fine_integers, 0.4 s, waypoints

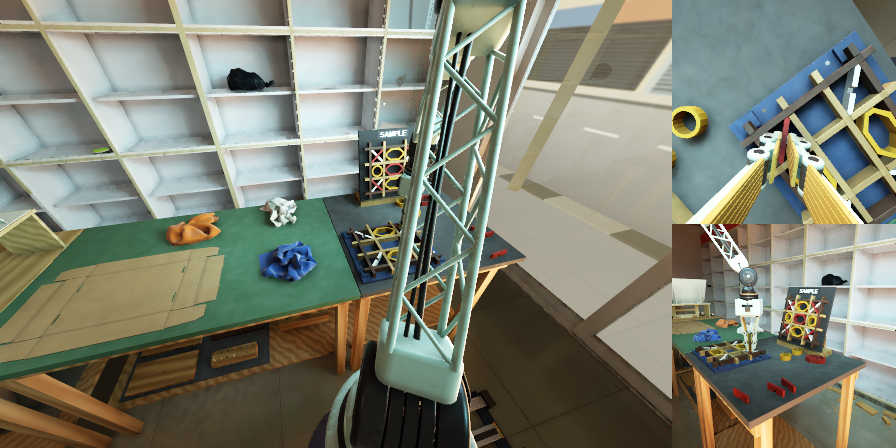R 326 -630 59, 0 0 -100, -19 98 0, 13. Base. Camera 37 145 651, 52 -59 -61, -75 -66 0
32573,-62987,5875,3036,-31263,20,1292,0,0,0

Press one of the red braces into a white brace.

32570,-62980,6995,3036,-31264,24,167,23,-10,0
